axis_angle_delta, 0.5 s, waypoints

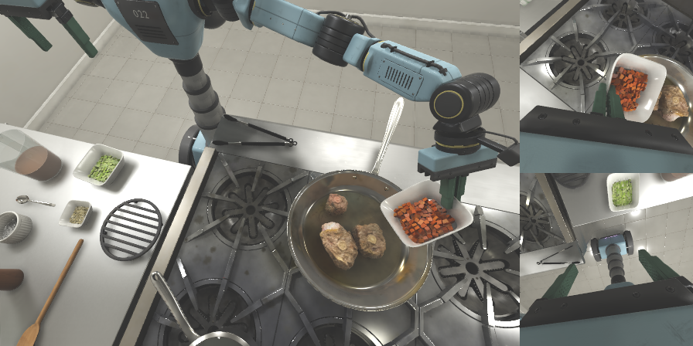R 357 4 369, 0 0 -100, 0 -100 0, 110. L 430 833 175, 53 34 -78, 44 -89 -8, 4. Camera 675 539 666, -40 -19 -90, -27 96 -8

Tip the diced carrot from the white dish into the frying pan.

right position: 0.0 0.0 0.0
left position: -0.5 -1.8 1.7; rotation: 0.96 -0.28 0.03 16.4; gripper: 0.0
